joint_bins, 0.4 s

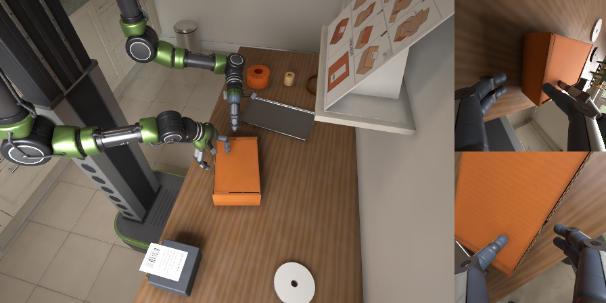R joints -31 -17 103 15 -35 151, 408 -15 80, 24 7 -97, -63 -75 -21, 75, tips 0 -47 145, 12 45 147, -12 45 147. L joints 19 -6 83 78 -91 77, 434 135 89, 16 -61 -78, 21 -75 63, 58, tips 0 29 145, 12 -47 147, -12 -46 147. Torso joints 818. Base. Camera 623 -503 812, -20 57 -80, 96 28 -4

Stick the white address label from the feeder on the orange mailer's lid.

144 118 182 134 82 122 157 128 128 128 128 128 128 128 128 128 128 128 129 128 128 129 156 128 139 128 128 128 128 128 128 128 128 128 128 128
